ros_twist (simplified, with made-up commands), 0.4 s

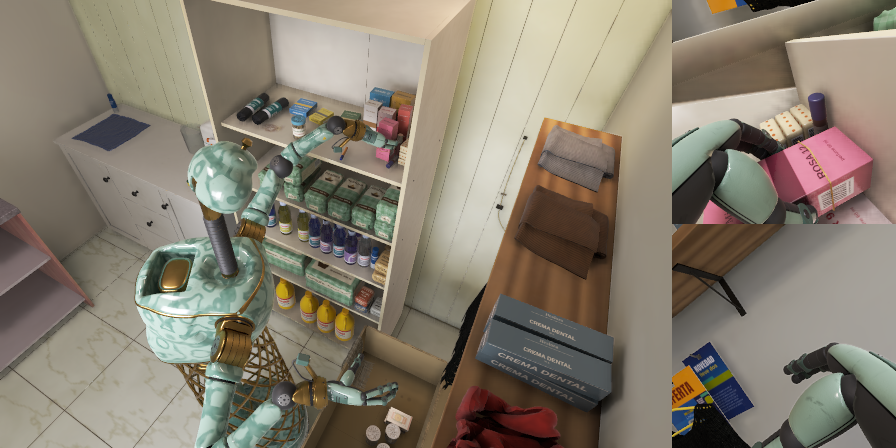R 405 -263 1260, 76 64 -11, 65 -75 13, 81, tips 13 -10 103, 18 89 104, 3 90 105. L 507 466 1357, 52 69 -50, -80 61 0, 45, tips 13 -12 105, 18 -70 105, 4 -70 105. Camera 299 -619 2098, 3 69 -72, 100 -4 1

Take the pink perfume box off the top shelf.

right_twist: {linear: {x: -0.001, y: 0.001, z: 0.000}, angular: {x: 0.00, y: -0.02, z: 0.02}}
right_gripper: {position: 0.081}
right_thumb: {thumb_x: 0.000, thumb_y: 0.006, thumb_z: 0.001}
right_index: {index_x: 0.000, index_y: -0.006, index_z: 0.001}
right_middle: {middle_x: 0.000, middle_y: -0.006, middle_z: 0.000}
left_twist: {linear: {x: -0.004, y: 0.001, z: 0.002}, angular: {x: 0.00, y: 0.00, z: 0.00}}
left_gripper: {position: 0.030}
left_thumb: {thumb_x: 0.000, thumb_y: 0.000, thumb_z: 0.000}
left_index: {index_x: 0.000, index_y: 0.000, index_z: 0.000}
left_middle: {middle_x: 0.000, middle_y: 0.000, middle_z: 0.000}
